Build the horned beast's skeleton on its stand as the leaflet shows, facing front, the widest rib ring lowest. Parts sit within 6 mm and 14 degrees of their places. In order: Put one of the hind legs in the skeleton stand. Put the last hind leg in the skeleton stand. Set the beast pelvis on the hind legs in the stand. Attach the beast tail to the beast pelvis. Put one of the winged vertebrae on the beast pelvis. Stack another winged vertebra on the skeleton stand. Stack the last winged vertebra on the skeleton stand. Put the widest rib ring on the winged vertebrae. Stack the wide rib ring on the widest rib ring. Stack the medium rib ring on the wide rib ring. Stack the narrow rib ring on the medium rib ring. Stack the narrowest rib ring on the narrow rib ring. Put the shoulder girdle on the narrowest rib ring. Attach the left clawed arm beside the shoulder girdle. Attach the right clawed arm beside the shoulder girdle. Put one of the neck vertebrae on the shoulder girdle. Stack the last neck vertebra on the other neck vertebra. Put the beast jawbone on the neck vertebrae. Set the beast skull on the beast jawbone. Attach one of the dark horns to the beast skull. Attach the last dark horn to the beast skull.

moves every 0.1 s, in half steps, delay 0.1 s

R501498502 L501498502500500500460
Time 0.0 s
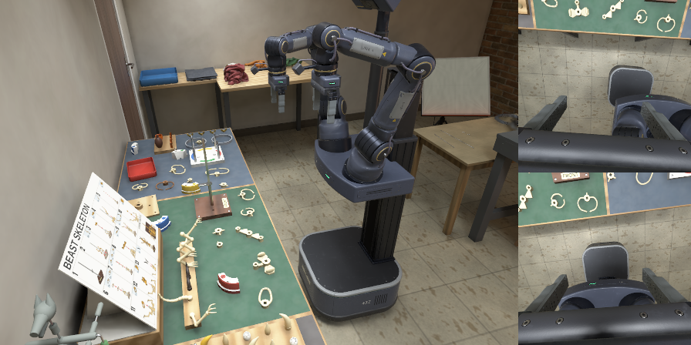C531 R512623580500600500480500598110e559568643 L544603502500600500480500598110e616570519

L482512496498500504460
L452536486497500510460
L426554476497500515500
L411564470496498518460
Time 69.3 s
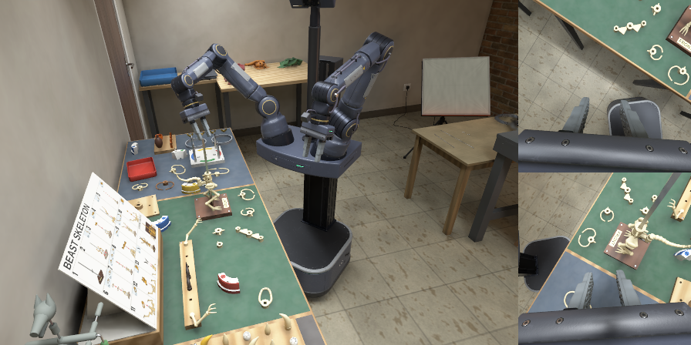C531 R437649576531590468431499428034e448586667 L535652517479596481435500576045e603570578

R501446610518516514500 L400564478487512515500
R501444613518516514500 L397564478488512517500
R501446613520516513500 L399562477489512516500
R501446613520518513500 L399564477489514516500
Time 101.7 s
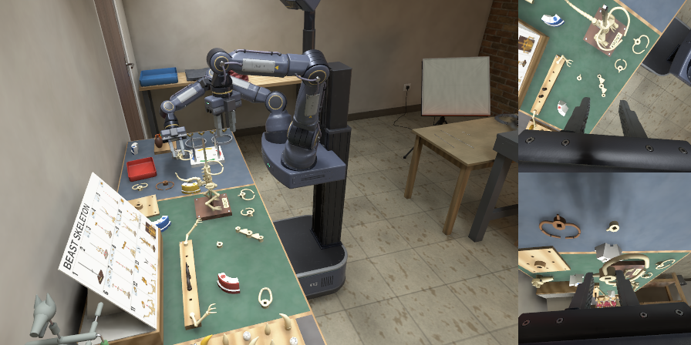C531 R402680593524574437594500535032e438621689 L466619512500600499576501565043e541574535

R560418434500506500500
R562416433
R562416433497504500500
R562416430497506500500
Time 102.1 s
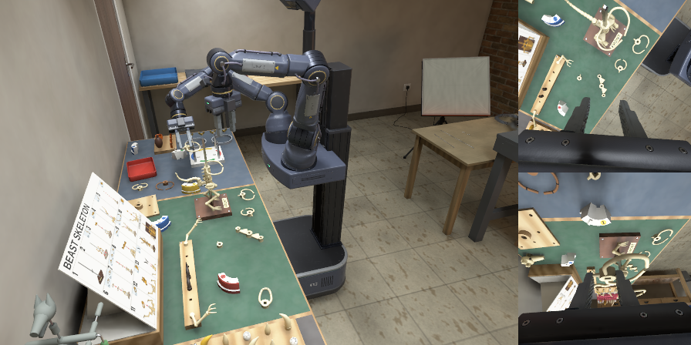C531 R416662578522574436595500532032e443608683 L466619512500600499576501565043e541574535

R560420434500506500500e523460457
R561418431500504500500e522464453
R559418429500504500500e526466448
R557422429500504500500
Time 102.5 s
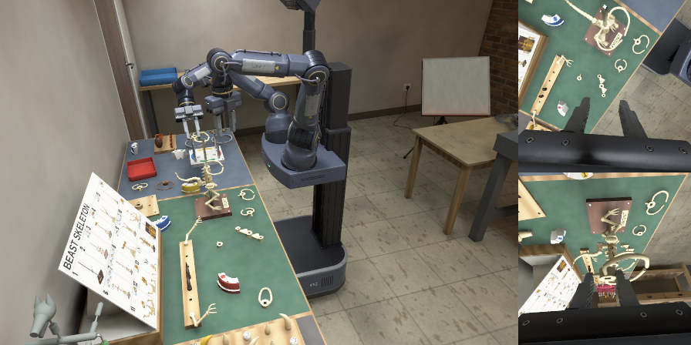C531 R429644562519574435596500528032e448598673 L466619512500600499576501565043e541574535

R554422423498506501500
R547428416498506501500
R537444416500504500500
R519480430500504500500
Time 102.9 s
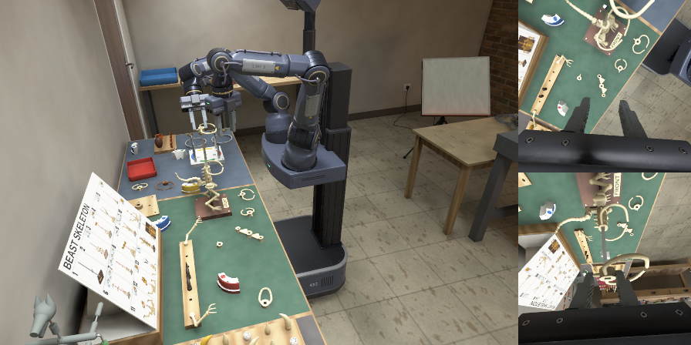C531 R439628544517574435597500525032e455592659 L466619512500600499576501565043e541575535

R504512452
R496516478
hold
hold
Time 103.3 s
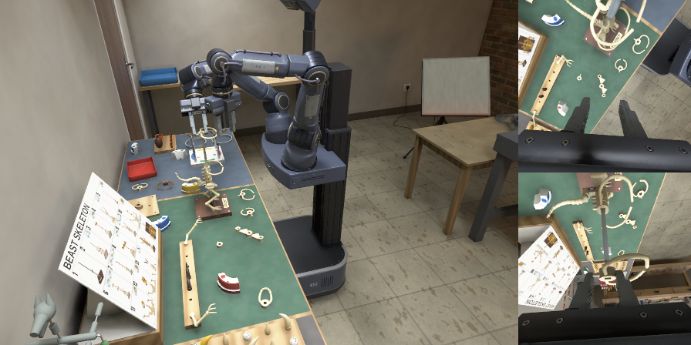C531 R440629535516574434597500523032e456594647 L466619512500600499576501565043e541575535

hold
R502500503
hold
R502500503
R502502503499500498500
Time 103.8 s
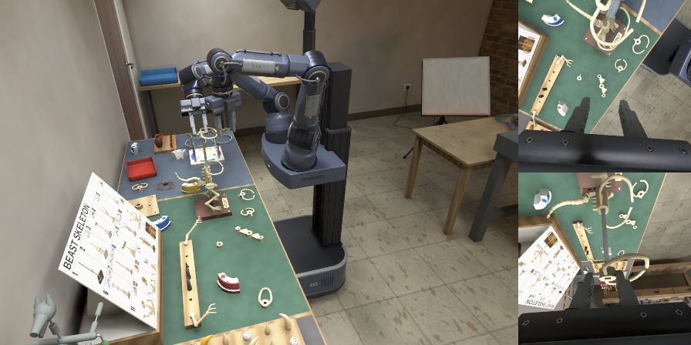C531 R440629535516574434597500523032e456594647 L466619512500600499576501565043e541575535

R504508502
R504516502e489508506
R502526503e488510507
R502540503e488512507
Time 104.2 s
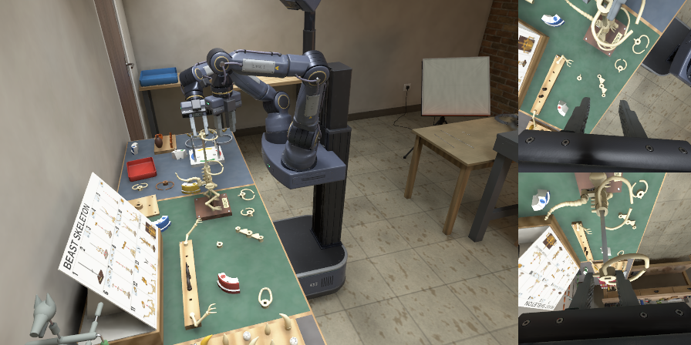C531 R441631535516573434597499523032e455595648 L466619512500600499576501565043e541574535

R502558503500500500500
R502568503
R502572503
R502574503
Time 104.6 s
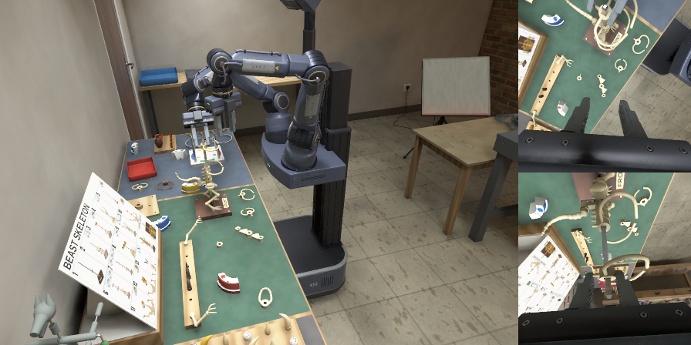C531 R441643535516573434597500523032e452598650 L466619512500600499576501565043e541574535

R502572503
R502562503
R502548503e484524499
R502522503
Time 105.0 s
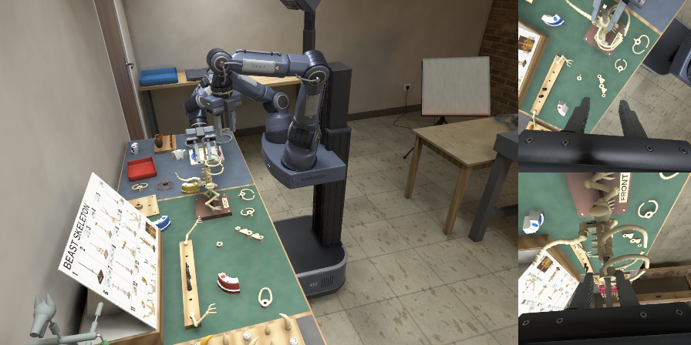C531 R441659535516573434597500523032e449602649 L466619512500600499576501565043e541574535

R502504503
R502500503
hold
hold
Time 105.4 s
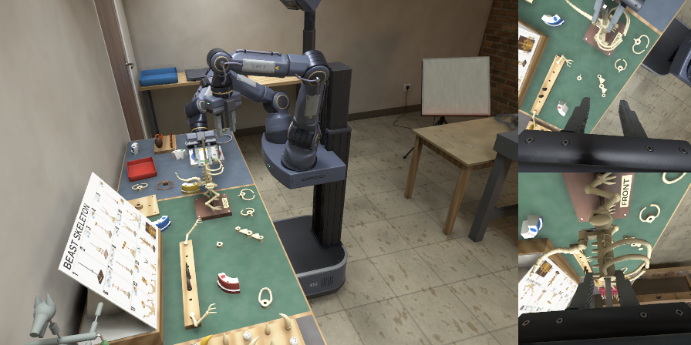C531 R441662535516573433597500523032e448604649 L466619512500600499576501565043e541574535

R502500503500500500510
R502500503500500500509
hold
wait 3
R500492507 L509510508499490498500
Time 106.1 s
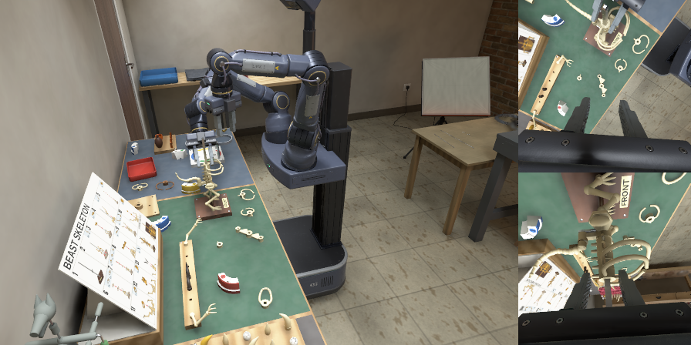C531 R441662535516573434597499523041e448604649 L466619512500600499576501565043e541574535

R497482515 L522528516494474495500
R498472537501500502500 L534544524491458492500
R500464563504496502500 L540554530491448489500
R501462587508494501500 L543560533492444486500
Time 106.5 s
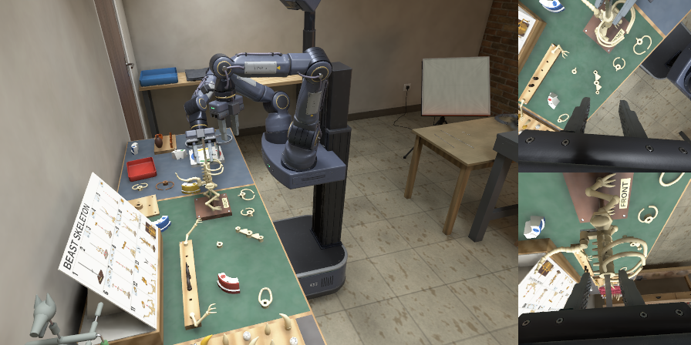C531 R440659539516573434597500523041e448602653 L470625515504600496563501577043e543572540

R506466604512492503500 L543560533492444486500
R512468614515490503500e522464581 L543558533495446486500
R512468621515490503500e527468585 L544560534496444485500
R511472620516490505500e535468579 L541560534498444484500
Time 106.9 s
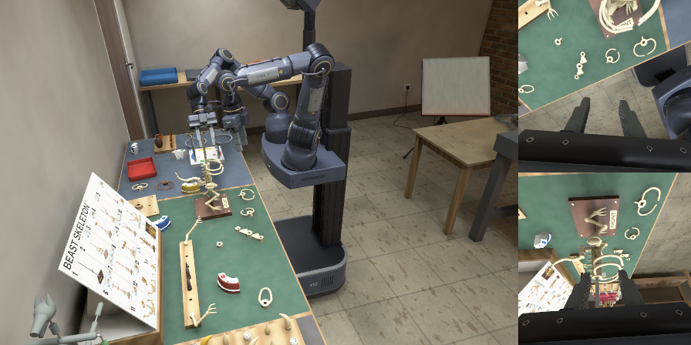C531 R441652560518579441596500528041e453593669 L479639522517598495526501597043e545571544

R511472620516490505500 L540560535501444484500
R513472619516488505500 L536558533502444486500
R512472621516488505500 L531560534503444485500
R511470620516490505500 L524560532503444485500
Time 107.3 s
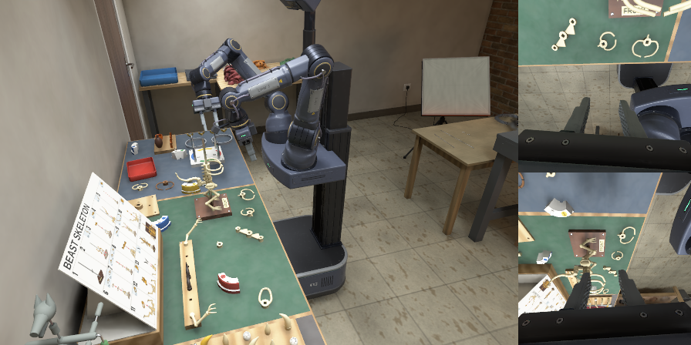C531 R443646586518586452593500535041e462585686 L488652529529596504483500599043e544571541

R511470617516490505500e565474556 L516558531506444485500
R511472617515488506500e570476549 L510556530507444487500
R511472623516488508500e584474541 L503558530509444488500
R512472621515490506500 L496558528510444490500
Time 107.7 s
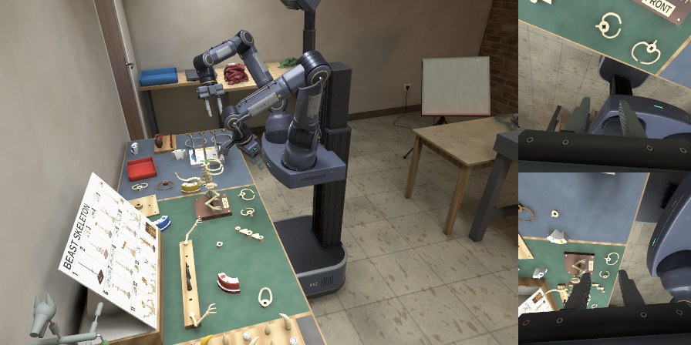C531 R446639612517591463590500543041e478579699 L491666536534591522444501583043e540575533

R511470620515490506500 L489556526513444490500e482532451
R510470618516488508500 L481556522514444492500
R511470620516488508500 L475558519514444495500
R510470618516490508500 L469556519514446495500
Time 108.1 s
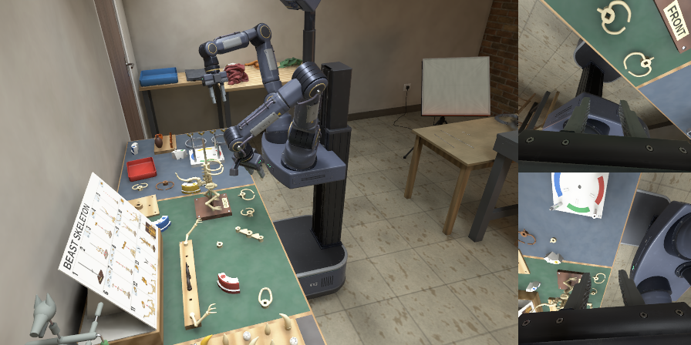C531 R448633638514596475587500550041e501572702 L489679541527585544414500551043e536582523

R510470621516490508500 L461556518515446496500
R510470621514490509500 L452556516516444498500
R510470621514490509500 L449558516516444501500
R510470621514488509500 L456556518512454503500e493548458
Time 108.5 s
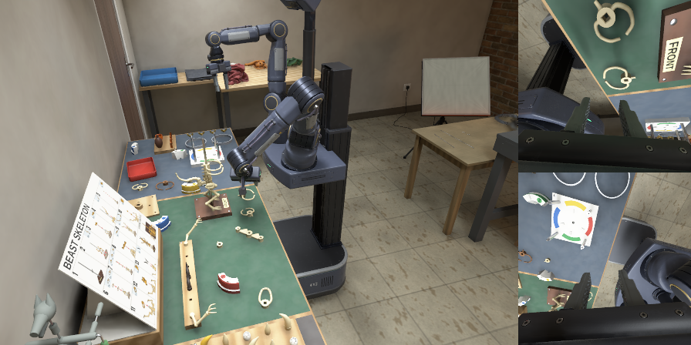C531 R450627664509599486583500556041e520568693 L480692545508578562401500512043e532591513

R509468624514488509500 L467550523508466501500e492546463
R509470614514490509500 L480532520504482502500
R507474605512492509500 L493514510501492502500
R505482572508494507500
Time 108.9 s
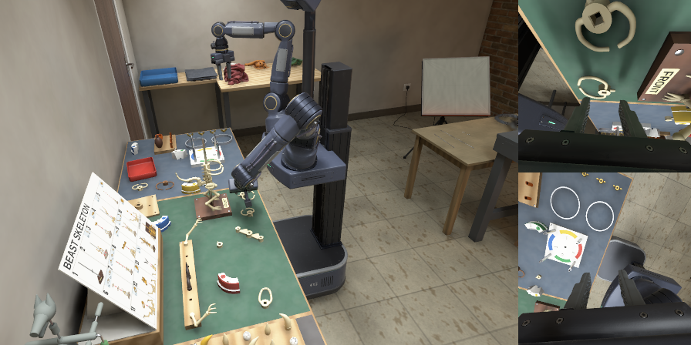C531 R452621689503600497578500563041e528568687 L472703549490574567401500485043e529600505

R504492538
L501500502
hold
L501498502
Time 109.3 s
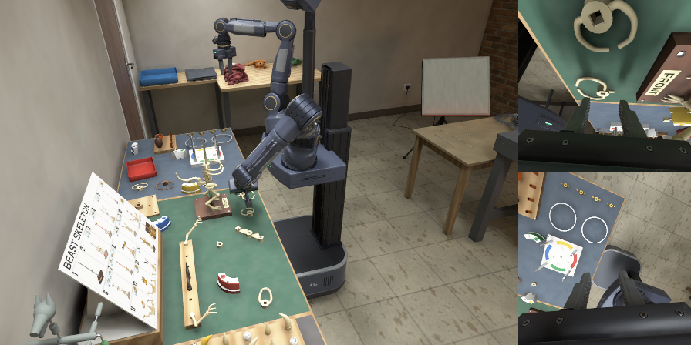C531 R452618699500600500576500565041e529568686 L472703550489574567401500484043e530601505

hold
hold
R501500502
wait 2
R501500502 L496516518
L494534535
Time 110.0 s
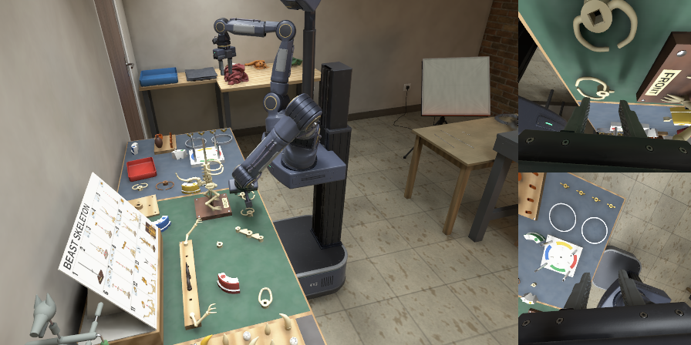C531 R452619699500600500576500565041e529568687 L472703550489574567401500484043e529600505

L494540542501500502500
L495534536
L497522522
L500510510500500500460
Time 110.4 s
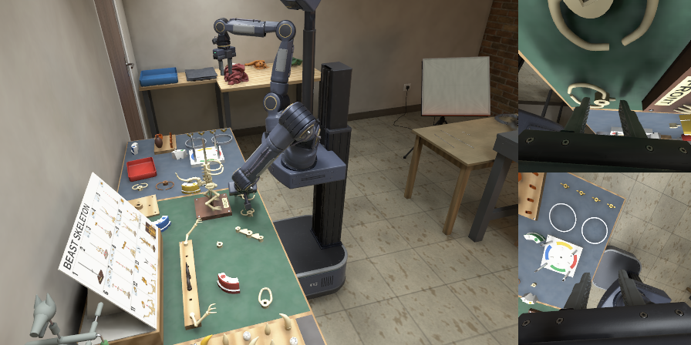C531 R452619699500600500576500565041e529568687 L471711557489573567401499484043e524607502

L502502503500500500460
L501498502498500501460
L501498502
L501498502500500500468
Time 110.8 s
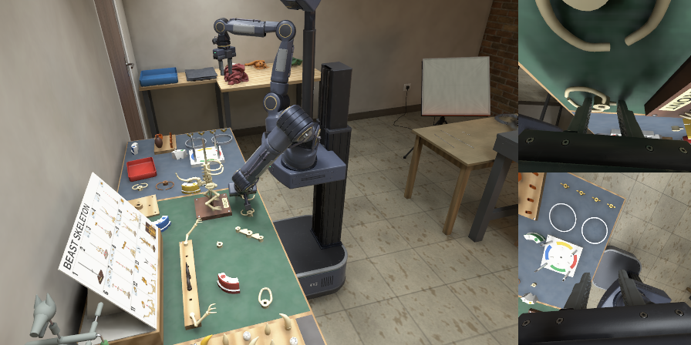C531 R452619699500600500576500565041e529568687 L470712559489573567401499484032e522608502

hold
L503494500
L503466500
L501432502
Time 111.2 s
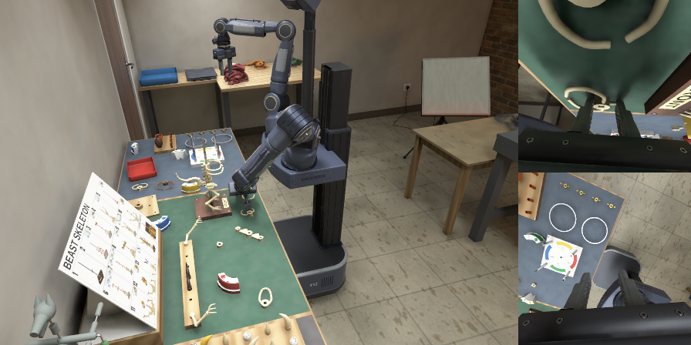C531 R452619699500600500576500565041e529568687 L471711559489573567401499484032e523607502

L500404503
L500388503e548424556
L498382501e550428562
L496380498
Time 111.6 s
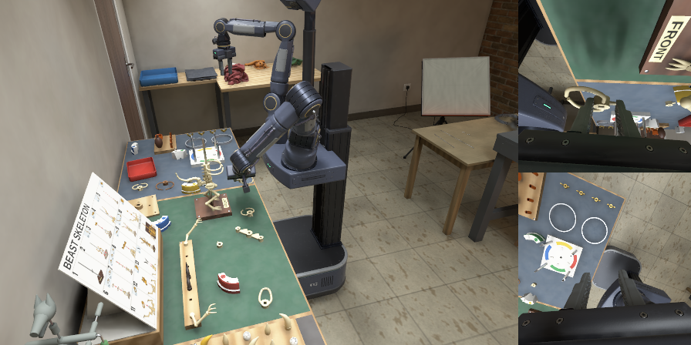C531 R452619699500600500576500565041e529568687 L470690559488574567401499484032e530593512

L490380497502498499500
L484382495502496499500
L477382490
L473386485501498502500
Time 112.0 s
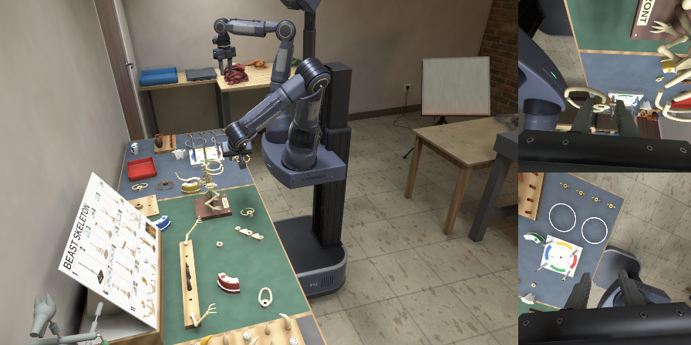C531 R452619699500600500576500565041e529568687 L467664557488574566402499482032e539579528

L466388478501496502500
L458392474500496500500
L446398466502496499500
L437410457e468528451
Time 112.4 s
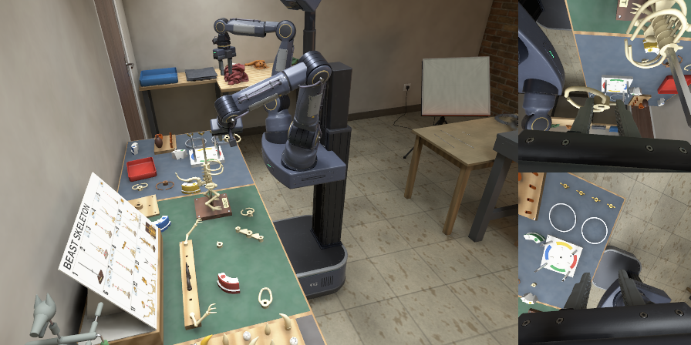C531 R452619699500600500576500565041e529568687 L459640552486574566402499480032e541575534

L427424447500496500500e450540438
L423446443500496500500
L439484456
L461518472
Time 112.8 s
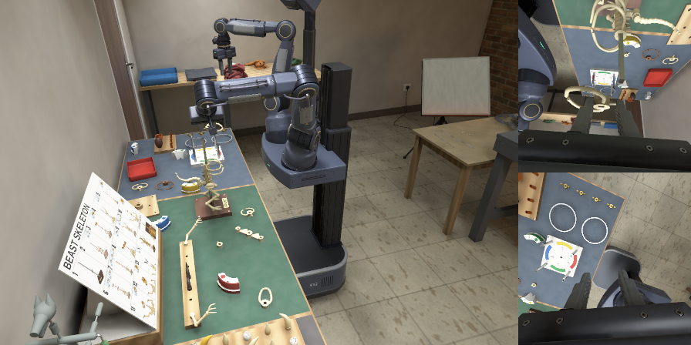C531 R452619699500600500576500565041e529568687 L444626542485574566402500478032e531582523

L483520488
hold
hold
hold
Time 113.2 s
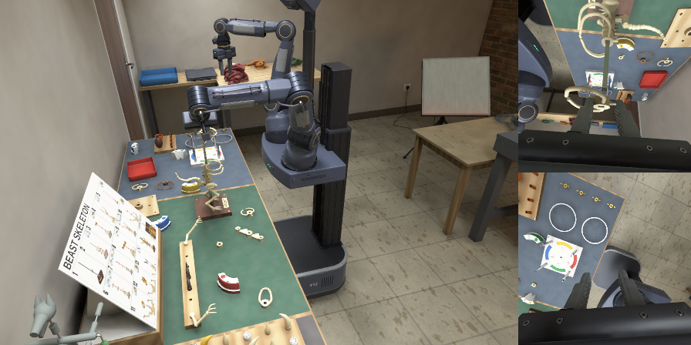C531 R452619699500600500576500565041e529568687 L440629539485574566403500478032e525586519

L500500500500498500500
hold
L502500499
L499504498501498502500
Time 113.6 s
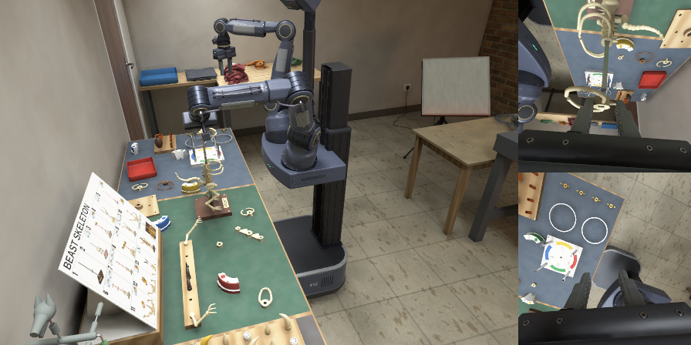C531 R452619699500600500576500565041e529568687 L440629539484574566403500477032e525586519

L499510498
L502514499
L503522500
L501532502
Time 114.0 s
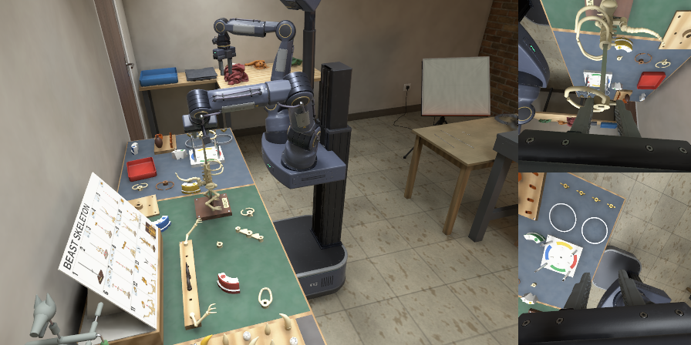C531 R452619699500600500576500565041e529568687 L439632538483573566403499476032e525587519

L502546499
L502560499
L502568499
L502572499
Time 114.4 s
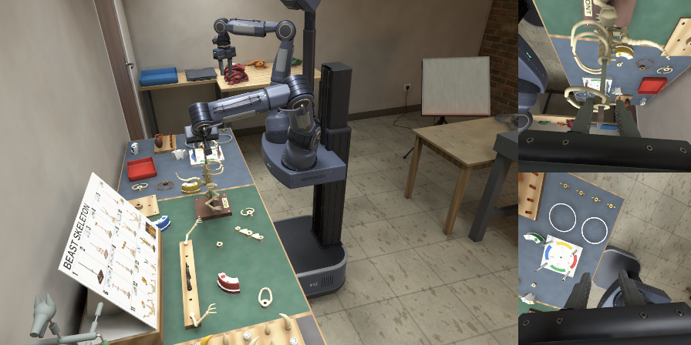C531 R452619699500600500576500565041e529568687 L440643538483573566403499476032e525588517

L502564499e494522479
L502558499
L502542499
L502522499
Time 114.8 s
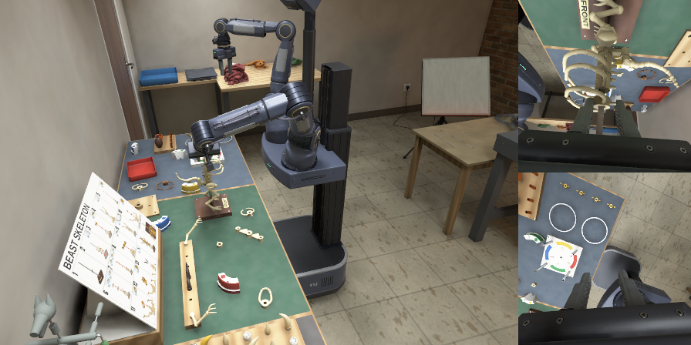C531 R452619699500600500576500565041e529568687 L440657538483573566403500476032e524593513

hold
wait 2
L502498499500500500510
L502498499500500500509
hold
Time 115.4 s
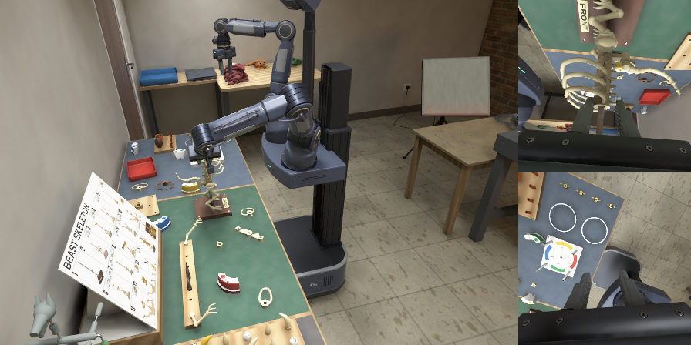C531 R452619699500600500576500565041e529568687 L440659538483573566403500476032e523593512

hold
hold
L501496502
L504482489
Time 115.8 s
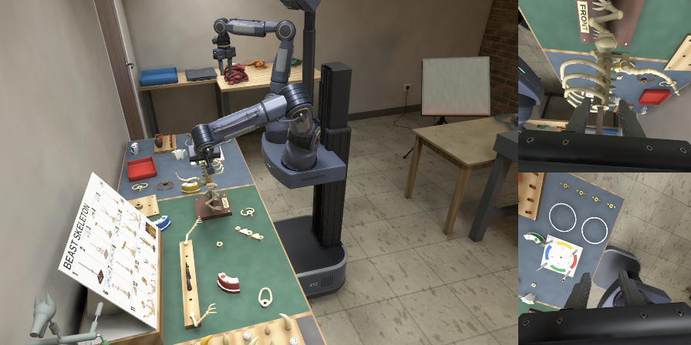C531 R452619699500600500576500565041e529568687 L439659538483573566403500476041e523593512

L510460467
L514438446498502501504
L513420432497504500500
L495428444490510497500
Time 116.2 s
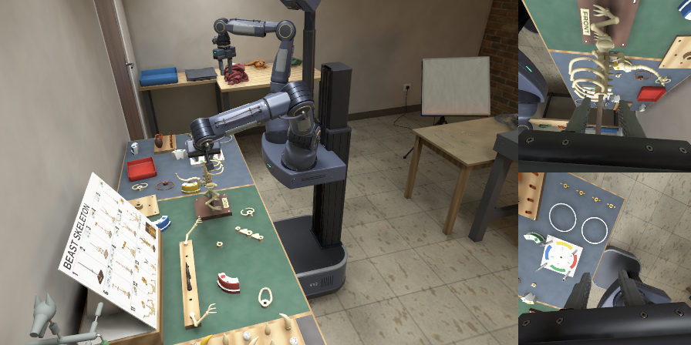C531 R452619699500600500576500565041e529568687 L441649529484573566403499477041e525592513

L465458477479522496500
L435494514469532496500
L419522542463536498500
L410538556462538499500
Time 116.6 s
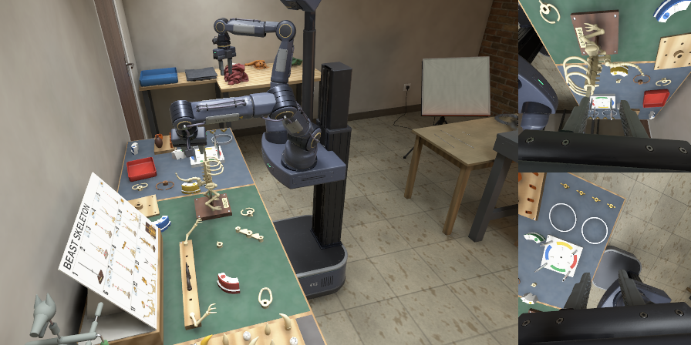C531 R452619699500600500576500565041e529568687 L432642526496584554400499495045e512595514

L408542560461538502500
L408542560461536505500e393534561
L408540558462536509500
L405540557461538512500
